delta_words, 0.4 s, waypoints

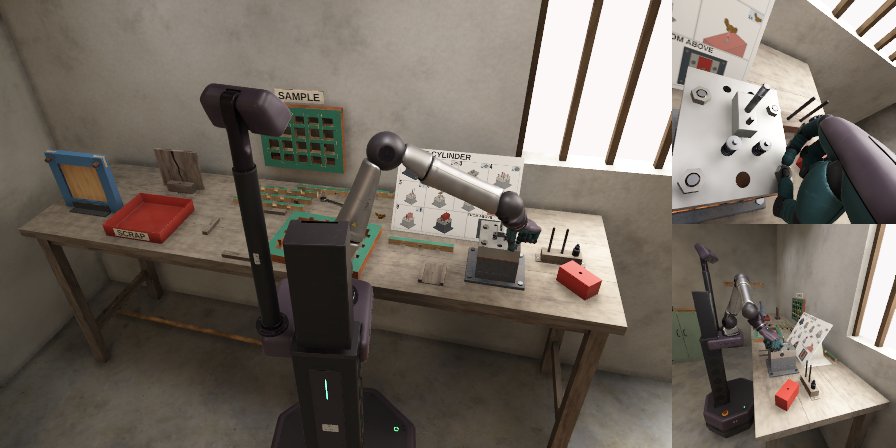R 485 919 1171, 1 100 1, 76 -1 66, 5, tips 13 34 106, 19 62 109, 7 45 63, -10 43 56, -22 42 51. Base. Camera 1055, -3 57 82, 100 5 0

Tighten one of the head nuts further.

R right 3 down 2 away 1 ccw 10 open 10t501492501i499507500m500499503r500499502l501499501 B500500500
